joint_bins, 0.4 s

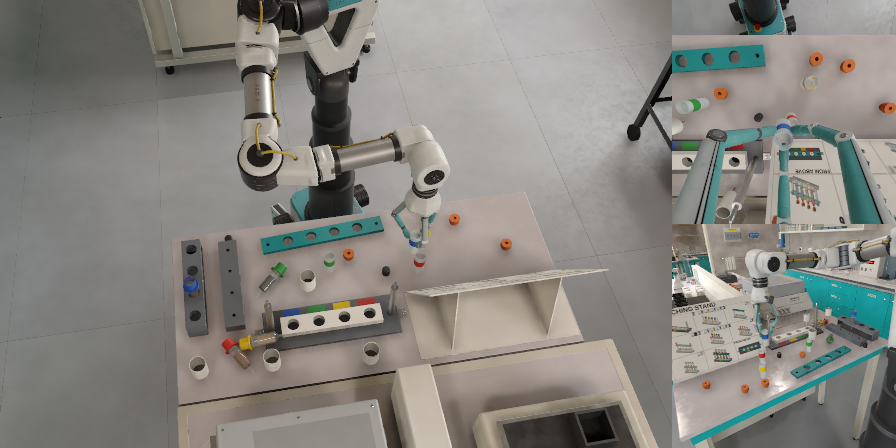R joints 74 27 -84 106 76 -92 35, 538 -22 152, 1 0 -100, 72 69 1, 23, tips 0 -19 199, 15 9 199, -15 9 199. Torso joints 491. Base. Camera 1296 -630 1624, -50 25 -83, 44 90 1

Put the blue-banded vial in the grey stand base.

125 165 130 133 131 135 107 12 128 128 128 128 128 128 128 128 128 128 128 128 128
